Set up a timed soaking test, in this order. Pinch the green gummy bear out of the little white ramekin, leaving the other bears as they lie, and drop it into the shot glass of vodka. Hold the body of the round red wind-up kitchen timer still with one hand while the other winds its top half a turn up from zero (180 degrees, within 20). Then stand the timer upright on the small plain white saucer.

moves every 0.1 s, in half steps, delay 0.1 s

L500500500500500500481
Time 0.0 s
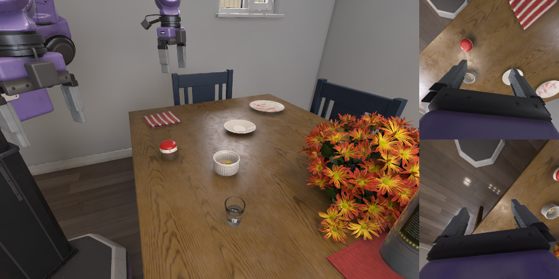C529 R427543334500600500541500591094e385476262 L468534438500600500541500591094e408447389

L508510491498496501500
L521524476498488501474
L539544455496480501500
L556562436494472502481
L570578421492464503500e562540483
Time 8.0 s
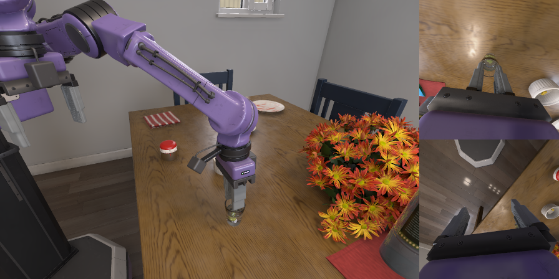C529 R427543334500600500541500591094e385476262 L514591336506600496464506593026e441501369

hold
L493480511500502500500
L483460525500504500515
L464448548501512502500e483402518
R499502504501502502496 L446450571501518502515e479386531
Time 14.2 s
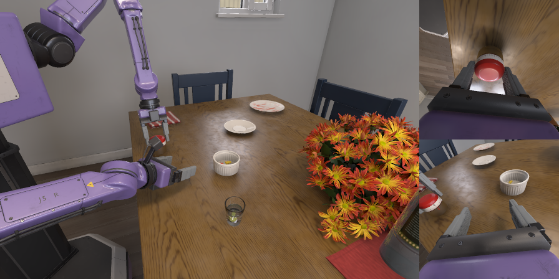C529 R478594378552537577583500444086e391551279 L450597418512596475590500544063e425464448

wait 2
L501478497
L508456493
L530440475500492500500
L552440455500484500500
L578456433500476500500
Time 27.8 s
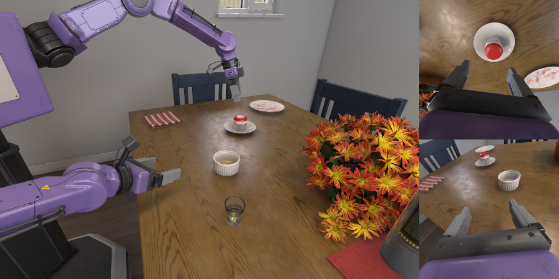C529 R469587365551538577583500444086e388540261 L530568464527596495519500598085e444481438

hold
hold
hold
hold
hold
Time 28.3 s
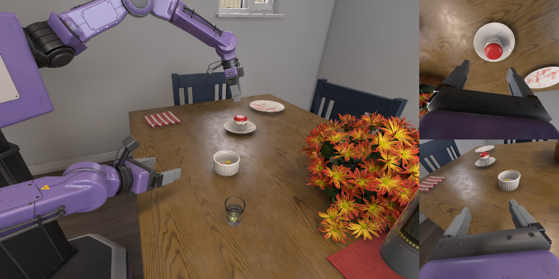C529 R469587365551538577583500444086e388540261 L530568464527596495519500598085e444481438

hold
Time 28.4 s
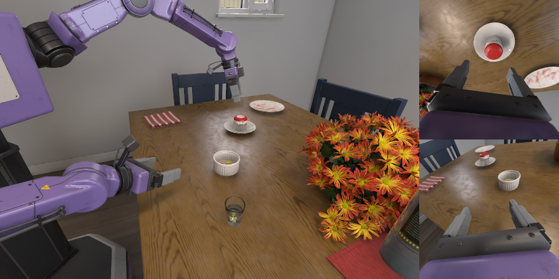C529 R469587365551538577583500444086e388540261 L530568464527596495519500598085e444481438

hold
hold
hold
hold
hold
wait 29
done
